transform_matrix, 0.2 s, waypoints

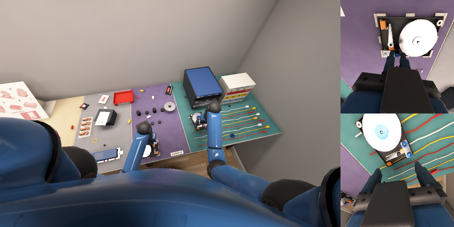R 491 -181 74, 0 1 -100, 8 -100 -1, 94. L 325 180 42, -1 0 -100, -16 99 0, 19. Base. Camera 98 10 821, 52 7 -85, 14 -99 0
right matrix: 0.997 0.082 0.004 0.491 0.082 -0.997 0.006 -0.181 0.004 -0.006 -1.000 0.074; gripper: 0.094
left matrix: -0.988 -0.157 -0.007 0.325 -0.157 0.988 0.000 0.180 0.007 0.001 -1.000 0.042; gripper: 0.019
base: 0.000 0.000 0.000

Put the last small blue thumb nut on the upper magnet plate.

left matrix: -0.976 -0.217 -0.006 0.325 -0.217 0.976 0.000 0.180 0.006 0.001 -1.000 0.061
